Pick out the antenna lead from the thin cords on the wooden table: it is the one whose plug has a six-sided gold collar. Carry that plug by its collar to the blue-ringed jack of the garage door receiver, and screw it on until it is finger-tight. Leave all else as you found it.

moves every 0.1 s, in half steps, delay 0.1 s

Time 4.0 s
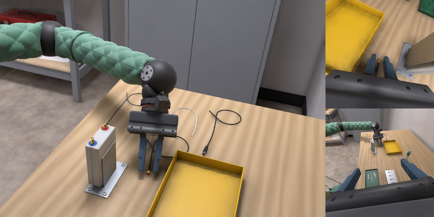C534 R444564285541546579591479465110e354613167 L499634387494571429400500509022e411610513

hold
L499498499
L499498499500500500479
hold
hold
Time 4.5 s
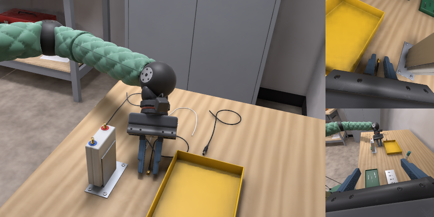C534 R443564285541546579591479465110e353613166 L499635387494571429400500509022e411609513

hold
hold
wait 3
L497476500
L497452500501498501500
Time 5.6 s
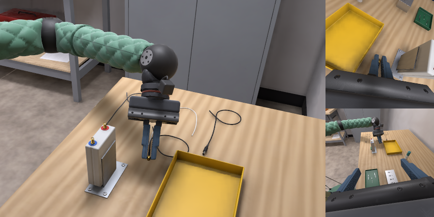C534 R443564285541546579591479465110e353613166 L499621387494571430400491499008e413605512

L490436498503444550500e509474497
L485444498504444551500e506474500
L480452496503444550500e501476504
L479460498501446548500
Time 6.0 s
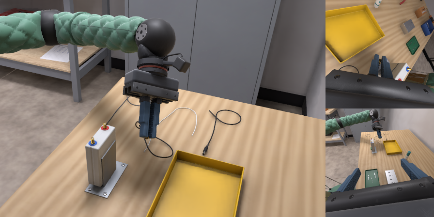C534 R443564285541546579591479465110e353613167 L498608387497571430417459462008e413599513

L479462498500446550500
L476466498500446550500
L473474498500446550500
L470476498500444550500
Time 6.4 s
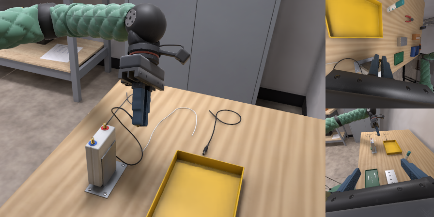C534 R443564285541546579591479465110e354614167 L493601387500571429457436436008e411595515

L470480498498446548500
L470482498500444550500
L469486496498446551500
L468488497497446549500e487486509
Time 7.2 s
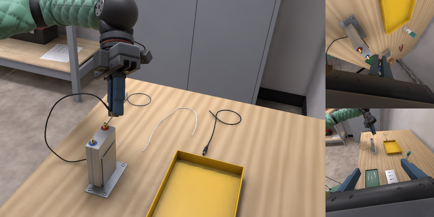C534 R443564285541546579591479465110e354613167 L482595386505571429555439443008e404588521

L469502496495446548500
L469504496494444549500
L470506498494444549500
L473508498494446546500
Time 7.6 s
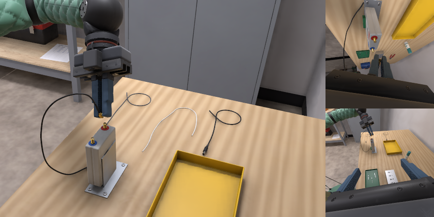C534 R443564285541546579591479465110e354613167 L475596385509571430593468479008e399587524

L477510496494454541500
L483512497495464532500
L489516497498480518500
L493518498
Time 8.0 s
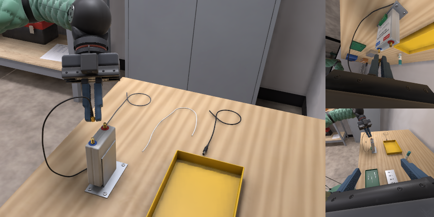C534 R443564285541546579591479465110e354613167 L471598385511571430599494510008e396586526

L496512498
L497502500500500500500
hold
hold
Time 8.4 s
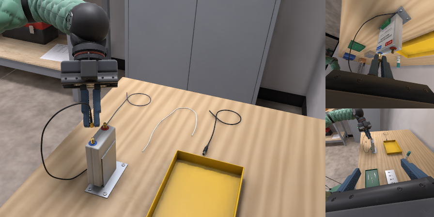C534 R444564285541546579591479465110e354613167 L470602385511571430599500516008e395587526

hold
hold
L497498497
hold
hold
L499496499
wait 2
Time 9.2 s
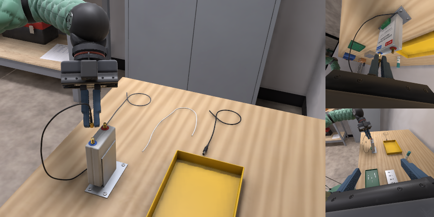C534 R443564285541546579591479465110e354613167 L470602385511571430599500516008e395587526

L501498483
L502500470
L504506472
L501508483
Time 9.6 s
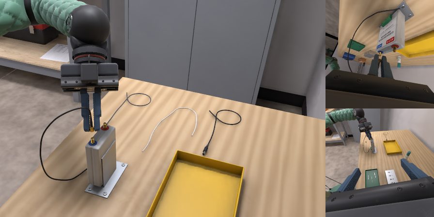C534 R443564285541546579591479465110e354613167 L471602382511571430599500516008e398588524

L497506491
L497504497
L497504500
R499498499 L497504500500498500500
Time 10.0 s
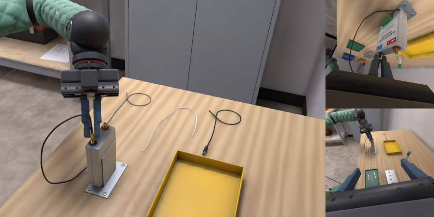C534 R443564285541546579591479465110e354613167 L471604379511571430599500516008e400589523

L499502499
L499500499
hold
hold
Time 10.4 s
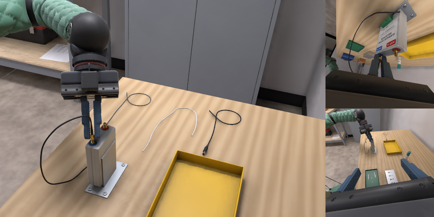C534 R444564285541546579591479465110e354613167 L471605380512571430599500516008e400589523

hold
hold
L497498497
L497500497500504500500
L497500497500520500500
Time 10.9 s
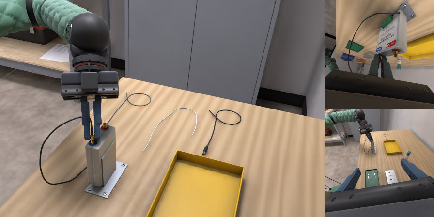C534 R444564285541546579591479465110e354613167 L471606380511571430599500516008e399589523

L500500497500538500500e533508480
L499500496500546500500
L499500496500546497500
L499500496500548497500
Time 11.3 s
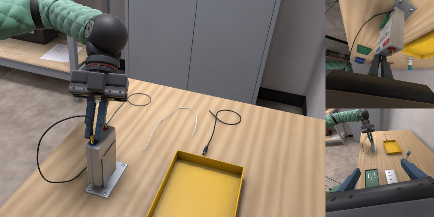C534 R444564285541546579591479465110e354613167 L471606380495571430600501494008e404590521

R496496498 L499498496500544500500
L499496496500526500500
L499492496500510497500
hold
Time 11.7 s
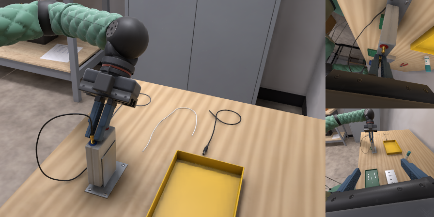C534 R444564285541546579591479465110e354613167 L471606380475571434594501465008e412592515

L499492499
R497498497
hold
L497492497497500500514
L497494497
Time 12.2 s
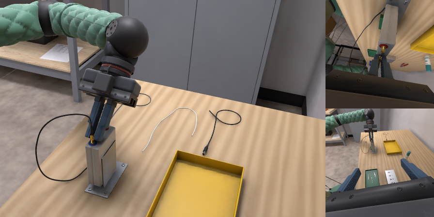C534 R443564285541546579591479465110e353613166 L471606380475571435593500464008e412592515

L497496497500500500500
L497498497507504493500
L496496496515508486500
L496496493526512478500
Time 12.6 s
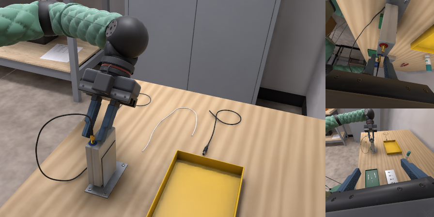C534 R443564285541546579591479465110e353613167 L471605379475573436593499463022e413592515

L496496496538516473500
L496496496542518472500e557476452
L499496499543518473500
L499496501542522475500
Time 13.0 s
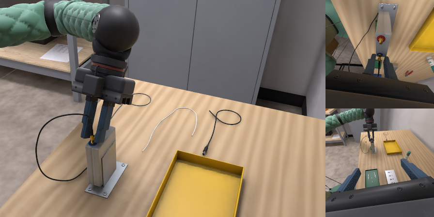C534 R444564285541546579591479465110e354613167 L471605379483589457588494453022e421589508

L499496501540524476496
L499496501539530477500
L497498500536532483494
L497498500524532488500
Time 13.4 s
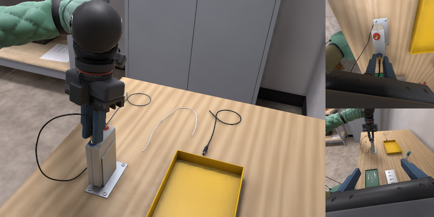C534 R444564285541546579591479465110e354613167 L471605379494599484579495439018e431584499

L497498500513526493500
L497496503506516497500
L499496501
hold
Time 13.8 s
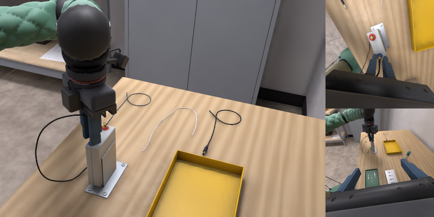C534 R443564284541546579591479465110e353613167 L471605379500600500564500423016e435583495

hold
hold
hold
hold
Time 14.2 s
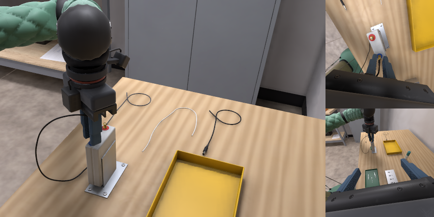C534 R443564284541546579591479465110e353613166 L471605379500600500563500423016e435583495

L497498503
hold
hold
hold
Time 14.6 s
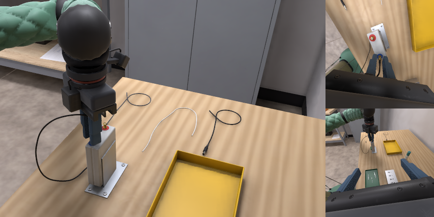C534 R443564284541546579591479465110e353613167 L471605379500600500563500423016e435583495

hold
L497496500500500500484
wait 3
L499498501
hold
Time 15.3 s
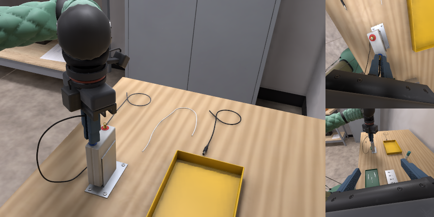C534 R443564284541546579591479465110e353613167 L471605379500600500563500423008e435583495

L499498501500524500500
L499498501500568500500e506504495
L499498501500598500500
L499498501500610500500
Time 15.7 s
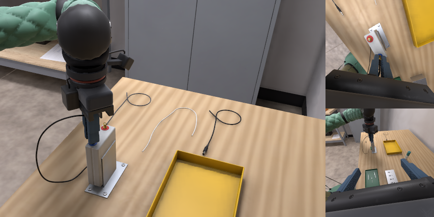C534 R443564284541546579591479465110e354613167 L471605379500600500553500415008e435583495

L499498501500612500500
L497498500500614500500e507510490
L499498499500610500500
L499498499500612500500e507508490
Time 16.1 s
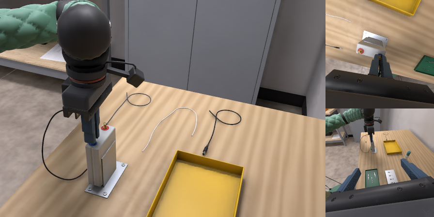C534 R443564284541546579591479465110e354613167 L471605379500600500476500403008e435585495

L499498499500610500500
L497498500500610500500
L497498500500612500500e506508492
L497498500500612500500
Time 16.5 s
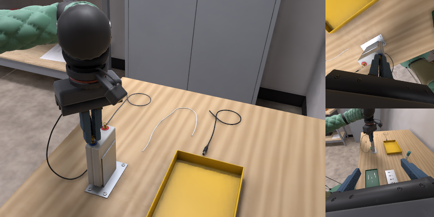C534 R443564285541546579591479465110e353613167 L471605379500600500409500460008e435587494

L497498500500610500500
L497498500500612500500
L496498498500610500500e506506492
L496498498500604500510
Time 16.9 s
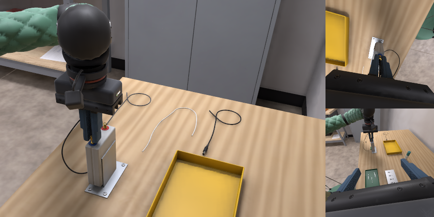C534 R443564284541546579591479465110e354613167 L471605379500600500404500529008e436588494

L496498498500564500507
hold
hold
hold
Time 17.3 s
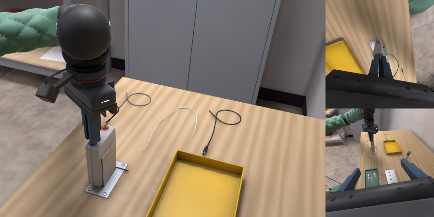C534 R444564285541546579591479465110e354613167 L471605379501600501437500578008e436588494

hold
hold
hold
L500498500500490500500
